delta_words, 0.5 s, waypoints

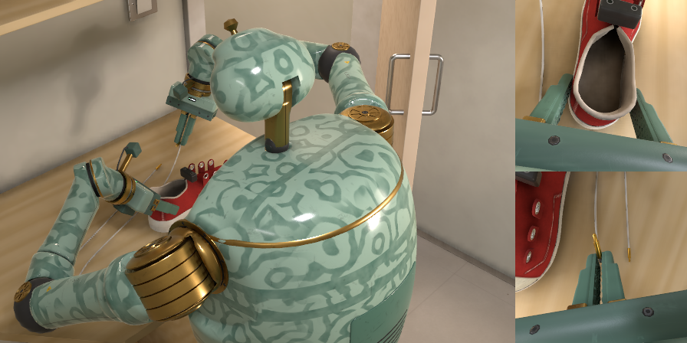R -189 930 1470, -34 92 -19, -92 -28 26, 5. L -221 982 1296, 52 67 53, 71 1 -71, 63. Base. Camera 1041, -1 57 82, 100 1 0

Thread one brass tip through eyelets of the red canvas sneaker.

R right 14 down 5 near 2 tipaway 13 ccw 38 tipright 8 close 5 L right 0 tipaway 0 close 10 B500500500
